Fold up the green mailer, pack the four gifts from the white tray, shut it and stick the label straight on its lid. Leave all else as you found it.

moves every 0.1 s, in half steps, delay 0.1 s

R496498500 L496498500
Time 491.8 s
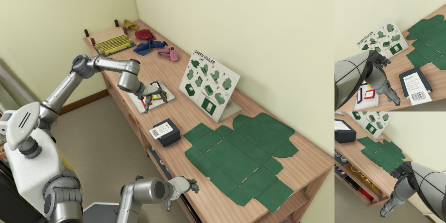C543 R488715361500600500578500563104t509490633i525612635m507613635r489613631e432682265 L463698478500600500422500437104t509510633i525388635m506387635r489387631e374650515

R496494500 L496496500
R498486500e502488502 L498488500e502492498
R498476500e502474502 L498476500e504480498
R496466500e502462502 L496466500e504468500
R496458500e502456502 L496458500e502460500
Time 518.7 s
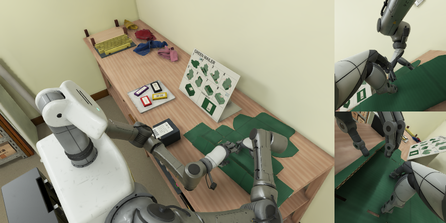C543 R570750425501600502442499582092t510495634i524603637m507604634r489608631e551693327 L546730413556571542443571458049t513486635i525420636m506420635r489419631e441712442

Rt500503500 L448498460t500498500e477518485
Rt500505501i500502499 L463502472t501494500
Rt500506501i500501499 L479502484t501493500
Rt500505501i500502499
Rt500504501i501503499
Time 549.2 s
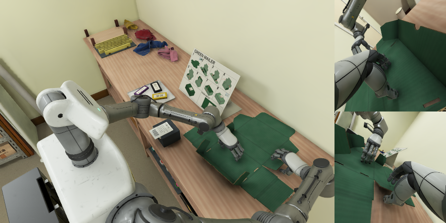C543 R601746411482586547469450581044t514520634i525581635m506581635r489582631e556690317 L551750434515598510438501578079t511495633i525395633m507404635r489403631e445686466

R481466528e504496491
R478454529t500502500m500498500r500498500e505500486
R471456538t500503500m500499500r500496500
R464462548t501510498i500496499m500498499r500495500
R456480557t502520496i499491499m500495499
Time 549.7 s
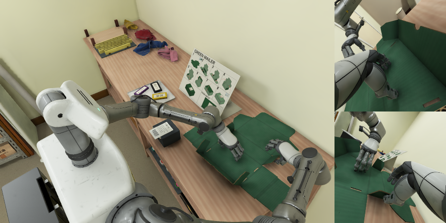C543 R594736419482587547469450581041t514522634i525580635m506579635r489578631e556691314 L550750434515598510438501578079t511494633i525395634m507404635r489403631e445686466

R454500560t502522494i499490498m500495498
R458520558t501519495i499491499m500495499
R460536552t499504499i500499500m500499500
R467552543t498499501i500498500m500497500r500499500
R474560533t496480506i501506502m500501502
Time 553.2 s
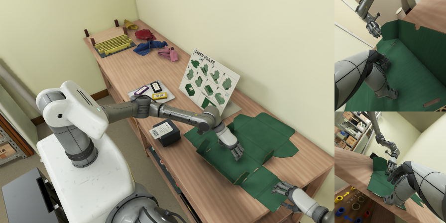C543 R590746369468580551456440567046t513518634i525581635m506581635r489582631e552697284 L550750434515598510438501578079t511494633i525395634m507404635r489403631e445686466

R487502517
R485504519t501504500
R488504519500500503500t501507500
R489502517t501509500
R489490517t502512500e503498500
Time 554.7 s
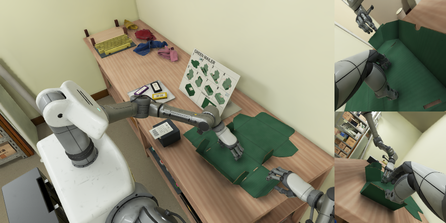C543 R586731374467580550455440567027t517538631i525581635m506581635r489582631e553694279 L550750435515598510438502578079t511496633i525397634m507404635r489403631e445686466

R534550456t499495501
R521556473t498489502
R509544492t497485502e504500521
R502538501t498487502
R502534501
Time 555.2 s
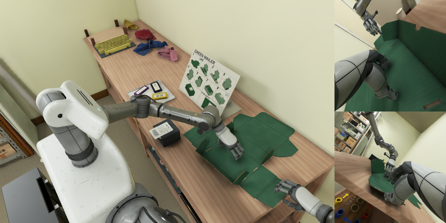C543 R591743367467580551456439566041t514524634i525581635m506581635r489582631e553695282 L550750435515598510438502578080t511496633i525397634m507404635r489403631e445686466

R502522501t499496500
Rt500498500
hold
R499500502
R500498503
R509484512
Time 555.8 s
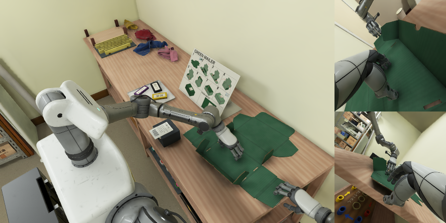C543 R591745367467580550456440567045t514520634i525581635m506581635r489582631e553695284 L550750435515598510438502578080t511496633i525397634m507404635r489403631e445686466

R516470522
R515472527
R508482526
R499492522
R492500517
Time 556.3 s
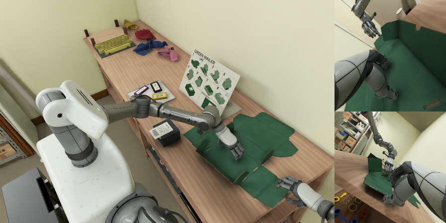C543 R594740372467580550456440567045t514520634i525581635m506581635r489582631e555693288 L550750435515598510438502578080t511497633i525397634m507404635r489403631e445686466

R489504514
R488502516
R487490517
R486478522t501504500
R483472525502498501500t501507500
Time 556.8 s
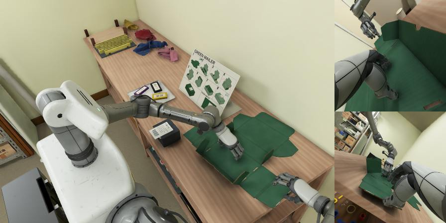C543 R592738375468580550456441567051t513514634i525581635m506581635r489582631e554694286 L550750434515598510438502578080t511497633i525398634m507404635r489403631e445686466

R480470530t501506500i500499500r500499500
R476474535t501514499i500496500m500498500r499500500
R472478539503498502500t502516499i500495500e501500506
R470486543t502518499i500496499r500494500
R466494547505496504500t502515499i500499499
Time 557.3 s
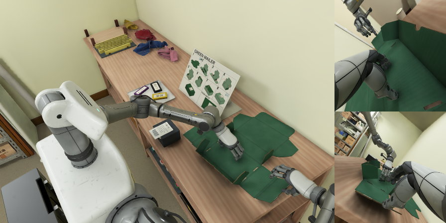C543 R588730380468581549455442568049t512513634i525577635m506579635r488582631e555692285 L550750434515598510438502578080t511497633i525398634m507404635r489403631e445686466

R464504548t500502501i500505500m500503500r500502500
R464510543504496505500t499493502r500505500
R467510540t499492502
R470514540502498501500t499496500i500502500r500502500
R470528540t500497500
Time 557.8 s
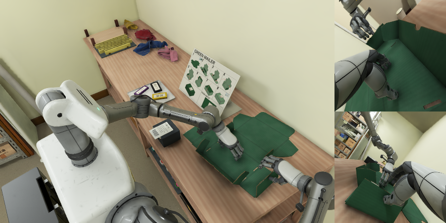C543 R579730391465580549454440565047t513518635i525582635m506582635r489583631e553696290 L550750435515598510438502578080t511496633i525397634m507404635r489403631e445686466

R471538541m500501500r500501500
R474548538
R476550532
R484534521t500501500
R495510506t500502500i500499500m500498500r500498500
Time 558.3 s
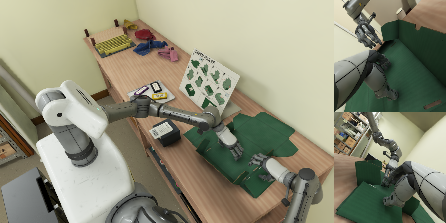C543 R572741400465580549454440565050t513516634i525582635m506583635r488583631e549701297 L550750435515598510438502578080t511496633i525397634m507404635r489403631e445686466

R515476484t500504500m500499500e513486483
R530450465t501512498i499494499m500497499r500499500e523474467
R539446452t501520496i499489499m500494499
R544458446t500499500i500501500m500499500
R547476442500502500500t499492501m500502501
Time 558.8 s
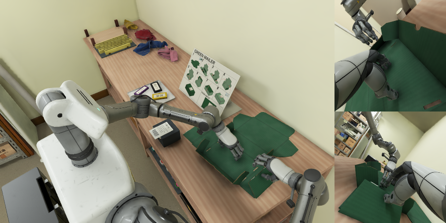C543 R578732393466580549454440565029t516531632i524575634m506578634r489582631e553696290 L550750435515598510438502578080t511496633i525397634m507404635r489403631e445686466

R544488446500504500500t498488502i501507501
R531496463
R516498482t500499500
R505500496
hold
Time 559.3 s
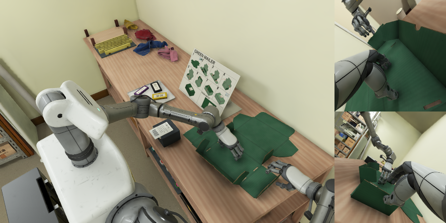C543 R586729382466580550455440566045t514520634i525582635m506582636r489582631e554694286 L550750435515598510438502578080t511497633i525397634m507404635r489403631e445686466

hold
hold
R498508503486498492500t500503500i500497500m500497500r500497500
R496516505473498482500t500505500m500498500r500494500
R494522508467498477500t501516498i499492499m500495499r500494500
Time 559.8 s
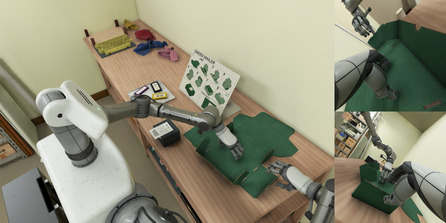C543 R586731382469584545452446569043t514521634i525580635m506580636r489581631e555692285 L550750435515598510438502578080t511497633i525397634m507404635r489403631e445686466

R492530507467498477500t500501500i500498500m500498500r500499500e517476501
R491536508467498477500t500501500i500496500m500495500r500497500
R493538510470500477500t500500501i500496500m500494500r500495500
R491534508475500481500t501504501i500491500m500491500
R495526506481500485500t500503500i500496500m500495500r500495500
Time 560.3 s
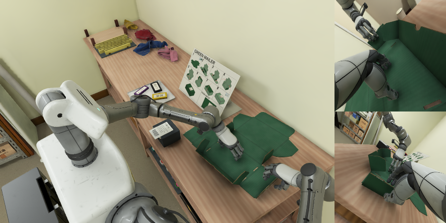C543 R585740383487598518444478580029t515528634i525573635m506573635r489573631e558688286 L550750435515598510438502578080t511497633i525397634m507404635r489403631e445686466

R498514503490500493500t501504500i500496500m500495500r500495500
Rt501504500i500497500
Rt501508498i499496499m500498499
Rt500499500i500500501m500499500r500499500
R500502503t500501500i500498500m500496500r500496500
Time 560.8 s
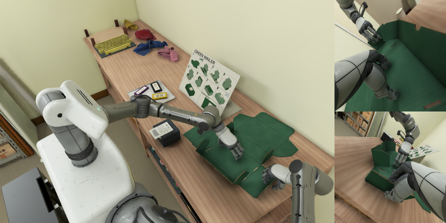C543 R584742383492599512443486581015t516536633i524566635m506567635r489568631e559688287 L550750435515598510438502578080t511497633i525397634m507404635r489403631e445686466

Rt500501501i501497500
Ri500496500m500497500
Rt500503500i500498500
Rt501514496i499492498m500496499
Rt500502500i500498500m500498500r500498500
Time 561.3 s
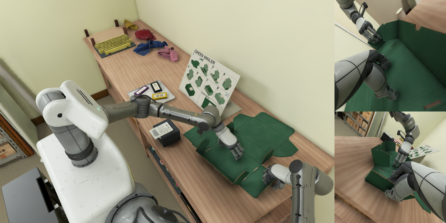C543 R585742383492599512443485581010t516537634i525563635m506563635r489564631e559688287 L550750435515598510438502578080t511496633i525397634m507404635r489403631e445686466

Rm500501500r500497500
Rt500505498i499497499m500499499r500494500
Rt502521491i498488495m500494497r500499500
Rt503529486i497483492m500490496
Rt503526487r500494498
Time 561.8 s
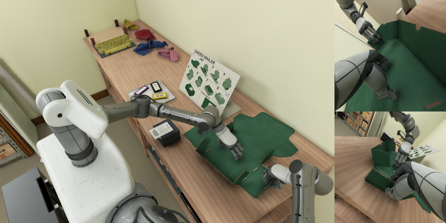C543 R585742383492599512443485581000t518544632i524558634m506560634r489561632e559688287 L550750435515598510438502578080t511497633i525397634m507404635r489403631e445686466

R498498503496500499500t502524489r500493497
R490482513488500493500t502523490i499486494
R483464522481500485500t502522490i499487494m499494497r500495498
R477456530478500483500t501520491i499489495m499496498r500496498
R474456533475502483500t501517493i499491496
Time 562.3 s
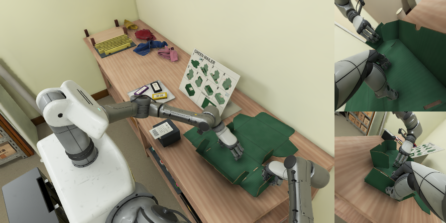C543 R583738386499600503442497581000t518545632i524558634m506559634r488560631e561684290 L550750435515598510438502578080t511497633i525397634m507404635r489403631e445686466

R472458539475502483500t500515494i499492497m500497499
R470460543478500483500t500514495r501496498
R467466543481500485500t500513495i499492497
R472472537487500490500t500509497i499494498m500497499r500497499
R494494508500500500500t500503499i500498499m500499499r499499500
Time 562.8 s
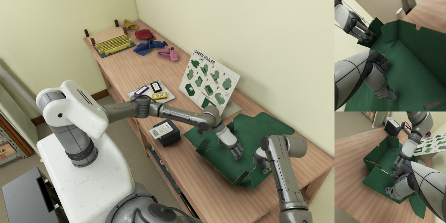C543 R576728394513598483444521580000t518545632i524559634m506560634r489561631e565677302 L550750435515598510438502578080t511497633i525397634m507404635r489403631e445686466

R517516478510500507500t500499500i500500499m500500499r499500500
R527526465513500510500i500501500m500501500
R522524471510500507500i499500500
R517518481508500506500i500501500r500501500
R513510487506500505500t500500499i500501500m500502500r500502500
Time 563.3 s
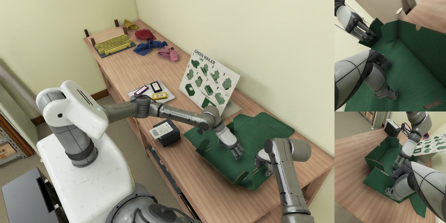C543 R579732390508599489442513581002t517542633i524560635m507561635r488561632e564680295 L550750435515598510438502578080t511497633i525397634m507404635r489403631e445686466

R506474499506500505500t499495500i501505500m500506500r500506500
R502440514505502504500t499496500i500502500m500502500r500504500
R506432532505502496500t499494501i500505500m500505500r500506500
R512446547506502492500t499492501i500508501m500507501r501507500
R521470564508504486500t498489501i501512501m500510501r501510500
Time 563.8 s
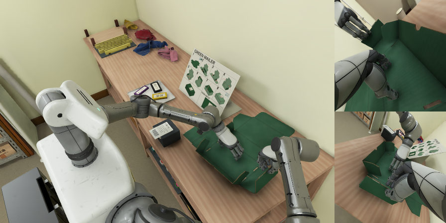C543 R581722393507600495443508582012t516537633i524565634m507566635r488568632e566676297 L550750435515598510438502578080t511496633i525397634m507404635r489403631e445686466

R528490575507506480500t499496501i501503501m500502501r501501500
R533510578507506480500t499496501i500502500m500502500r500501500
R534524577508506483500i500501500
R532534573508504486500t500498500m500502500r500502500
R530538563507504488500
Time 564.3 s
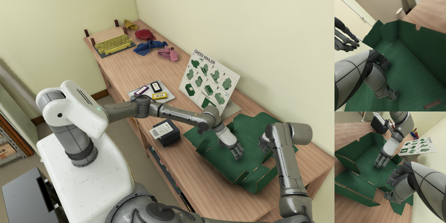C543 R590722412521598501448510585028t515529634i525573635m507573635r489573632e565677312 L550750435515598510438502578080t511496633i525397634m507404635r489403631e445686466

R520528543506504489500t500499500m500501500
R511516521
R504508508
hold
hold
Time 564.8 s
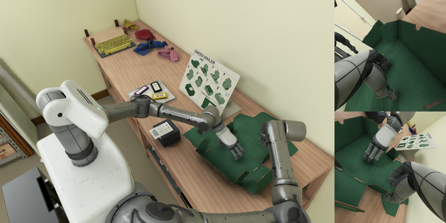C543 R593726420526597503451510586030t515528634i525574636m507574635r489574632e563678317 L550750435515598510438502578080t511496633i525397634m507404635r489403631e445686466

hold
R500522503t500503500i500498500m500499500r500499500
R499542504t501509498i500495499m500498499r500495500
R498550506t501504500i500497500m500497500r500496500
R499542504t500503500i500498500m500499500r500495500
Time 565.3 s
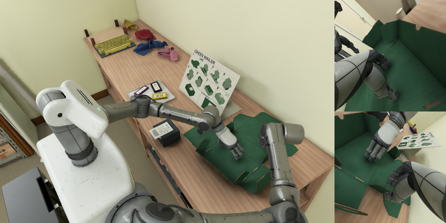C543 R593733420526597503451510586021t516533633i525570635m507572635r489570632e561681319 L550750435515598510438502578080t511496633i525397634m507404635r489403631e445686466

R500532503t501511497i499494498m500496499r500496500
R499524502t500500501i500498500m500498500
R499514502t500502500i500497500m500496500r500496500
R500508500t500498502m500497501
Ri500497500m500496500
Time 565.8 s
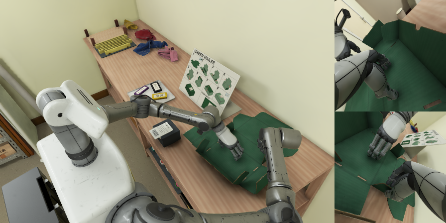C543 R593738421526596504451510586015t516536634i525567635m507568635r489565632e560683319 L550750435515598510438502578080t511496633i525397634m507404635r489403631e445686466

Rt500503500i500496500m500495500r500497499
Rt501503500m500495500
Ri500496500m500496500
Rt501508498i500497499m500499499
Rt502518494i499492497m500496498
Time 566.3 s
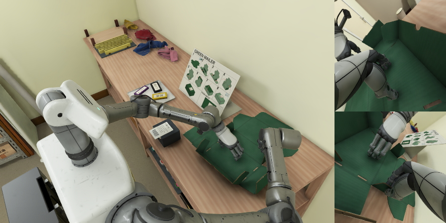C543 R593738420526596503451510586005t517540634i525561635m507562635r489562631e560683319 L550750435515598510438502578080t511496633i525397634m507404635r489403631e445686466

Rt502524490i498489495m500494497
Rt502523490i498489496m499493497r500497499
Rt503528486i498485494m499491496r500495498
R498498499t503528486
R484492491t503528486m500491496r500495498
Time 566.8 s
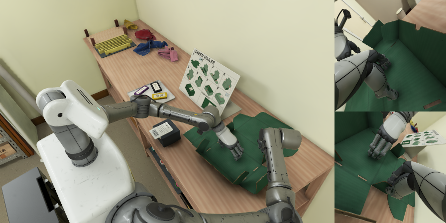C543 R593738420526596504450510586000t518545633i525558634m506561634r489562631e560683319 L550750435515598510438502578080t511496633i525397634m507404635r489403631e445686466

R469488481t503529485m500491496
R459488474t503529485r500497499
R457494470t503529485e503508457
R453502469t503529485
R454510468t503529485
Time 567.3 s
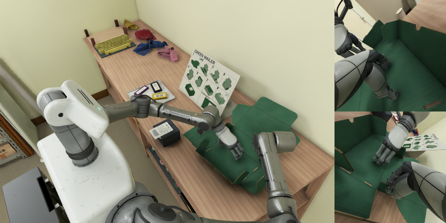C543 R584736415527596504451510586000t518545633i526558634m507560634r489561630e561686309 L550750435515598510438502578080t511496633i525397634m507404635r489403631e445686466

R458518470t503529485i496486493m499493497
R462524471t503529485i496485493
R464530475t503529485
R471534478t503529485
R479534484t503529485
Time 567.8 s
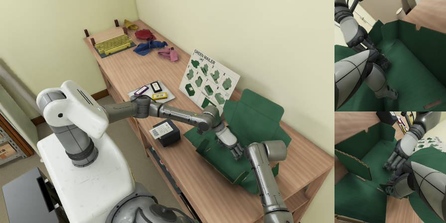C543 R575741408527596504451510586000t518546633i523559634m506559633r489560630e558691301 L550750435515598510438502578080t511496633i525397634m507404635r489403631e445686466

R486534489t503528485i498484492m500493498
R494524495t502528485
Rt502528485
R501510498t502528486i499483492r500499500
Rt502527486
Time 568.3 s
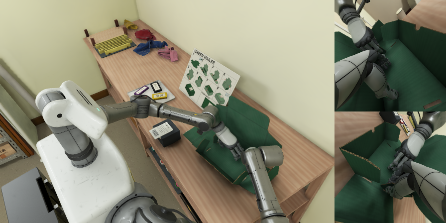C543 R573744407527596504451510586000t518546632i522560634m506560634r489560630e557692300 L550750435515598510438502578080t511496633i525397634m507404635r489403631e445686466

Rt502527486 L494530505
Rt502527486 L491504506t500498500i500506501m500499500r500499500
Rt501527486i499482492 L488474506t500500501i500505501m500498500r500498500
Rt501527486 L484438508t500502500i501505501m500497500r500497500
Rt501527486 L476412509503500500500
